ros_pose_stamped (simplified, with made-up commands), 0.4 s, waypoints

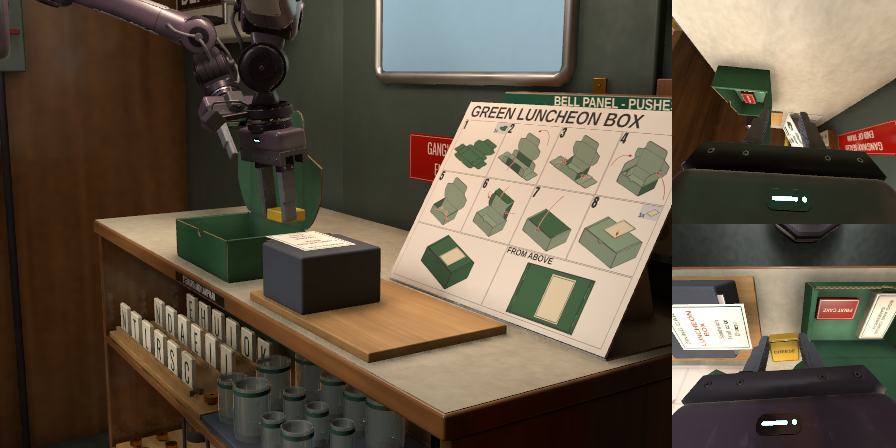R 479 -153 962, 11 1 -99, -8 100 0, 42. L 594 204 1014, 0 -70 -72, 100 -1 0, 43. Base. Camera -71 -1217 1161, 51 84 -18, 85 -52 0
right_pose: {position: {x: 0.4793, y: -0.1526, z: 0.9618}, orientation: {x: -0.039, y: 0.998, z: 0.002, w: 0.054}}
right_gripper: {position: 0.0416}
left_pose: {position: {x: 0.5941, y: 0.2044, z: 1.0140}, orientation: {x: 0.657, y: 0.654, z: -0.266, w: 0.265}}
left_gripper: {position: 0.0430}
base: {forward: 0.0000, left: 0.0000, turn_left: 0.000}

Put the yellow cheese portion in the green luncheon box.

right_pose: {position: {x: 0.5054, y: -0.0414, z: 0.9487}, orientation: {x: 0.003, y: 0.999, z: 0.000, w: 0.053}}
right_gripper: {position: 0.0399}
left_pose: {position: {x: 0.5941, y: 0.2055, z: 1.0139}, orientation: {x: 0.657, y: 0.654, z: -0.266, w: 0.265}}
left_gripper: {position: 0.0436}
base: {forward: -0.0001, left: 0.0000, turn_left: 0.000}
